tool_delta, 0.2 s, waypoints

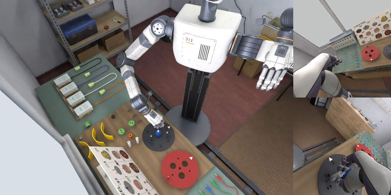R -5 1099 584, 4 100 1, 86 -3 -52, 17, tips 16 28 124, 25 61 126, 7 61 125, -10 43 56, -22 41 51. L 422 609 522, 0 100 0, 46 0 89, 96, tips 15 12 123, 21 -106 124, 4 -106 125, -13 -107 122, -28 -104 102. Base. Camera 1177, -5 81 58, 100 7 0

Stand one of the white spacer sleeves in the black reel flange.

R500500484500500500510t499498500i499507500m500508500r500498506l500498505 L500500500 B500500500
